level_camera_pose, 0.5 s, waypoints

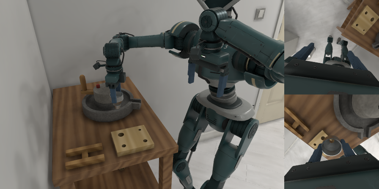R -126 481 844, -1 100 0, 19 1 98, 58. L 196 334 642, 0 100 0, -58 0 82, 110. Base. Camera 666, -1 49 87, 100 3 0
R468620461499600500519501598058 L549583411500600500442500582110 B500500500

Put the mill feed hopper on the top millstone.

R460612501499600500519500598048
